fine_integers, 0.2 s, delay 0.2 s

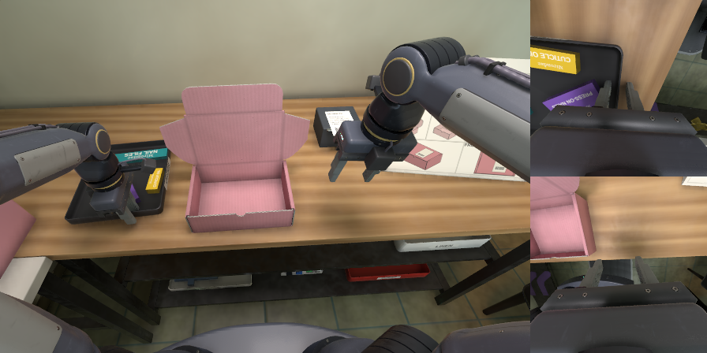R 368 -186 172, 14 9 -99, 2 -100 -9, 60. L 405 296 21, 0 0 -100, -100 -9 0, 26. Base. Camera 50 -4 540, 66 -4 -75, -5 -100 0
36798,-18644,17175,-30443,-198,-2172,5952,40457,29609,2110,-23167,21175,-19,2645,0,0,0

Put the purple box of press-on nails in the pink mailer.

36784,-18639,17183,-30443,-198,-2172,5952,40569,29736,6334,-25615,18222,83,6645,6,-8,-3
